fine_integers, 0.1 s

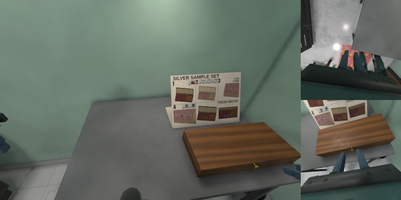R 221 -462 180, 72 1 -69, 1 -100 -1, 34. L 339 349 282, -1 0 -100, 1 -100 0, 16. Base. Head -8 37. Camera 115 -12 568, 79 -11 -60, -13 -99 0
22114,-46223,17993,-28772,-9,-12231,3450,33922,34925,28191,-31405,-113,143,1640,0,0,0,-1335,6497

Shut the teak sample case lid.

done
